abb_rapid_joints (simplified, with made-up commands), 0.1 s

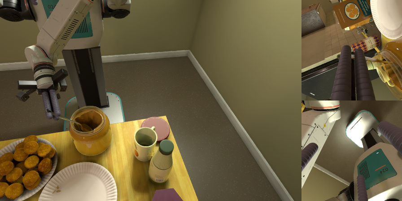R joints 148 38 86 109 97 130 -150, 346 -86 413, 0 0 -100, 0 -100 0, 116. L joints 134 -4 47 109 -102 -95 68, 683 -34 197, 96 19 -20, -22 8 -97, 9. Torso joints 729. Camera 1071 124 649, -64 23 -73, 25 97 8
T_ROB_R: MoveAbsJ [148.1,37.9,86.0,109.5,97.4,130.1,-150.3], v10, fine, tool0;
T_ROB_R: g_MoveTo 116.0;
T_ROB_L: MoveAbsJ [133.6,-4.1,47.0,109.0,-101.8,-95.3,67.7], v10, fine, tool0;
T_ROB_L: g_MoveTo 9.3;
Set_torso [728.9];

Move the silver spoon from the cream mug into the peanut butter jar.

T_ROB_R: MoveAbsJ [148.1,37.9,86.0,109.4,97.3,130.1,-150.4], v10, fine, tool0;
T_ROB_L: MoveAbsJ [133.1,-4.5,46.6,109.0,-102.0,-95.2,68.4], v60, fine, tool0;
T_ROB_L: g_MoveTo 0.0;
